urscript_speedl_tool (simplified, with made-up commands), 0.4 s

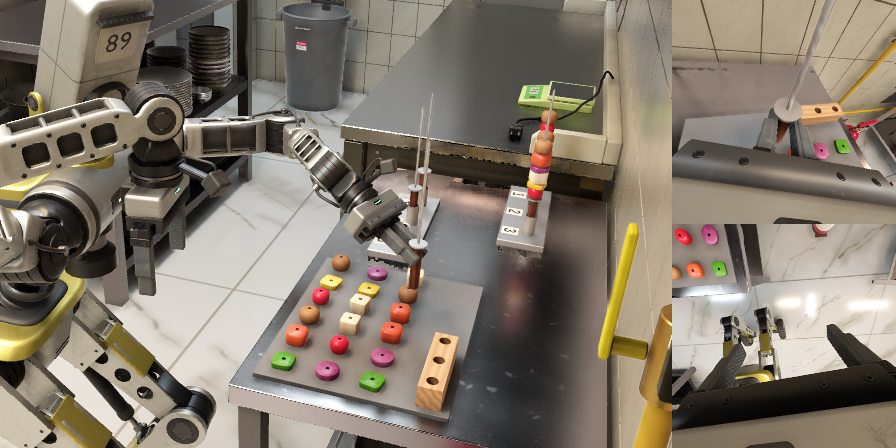R -203 536 902, 0 100 0, -14 0 -99, 110. L 166 657 1165, 71 47 -53, -60 0 -80, 17. Base. Camera 812, 2 46 89, 100 -5 0

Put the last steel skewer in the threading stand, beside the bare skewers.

right: speedl(in_tool([0.000, 0.000, 0.000, 0.00, 0.00, 0.00]), a=5)
right: rq_move(0)
left: speedl(in_tool([-0.083, -0.179, -0.132, 0.29, 0.00, -0.16]), a=5)
left: rq_move(233)
set_base([0.000, 0.000, 0.000])
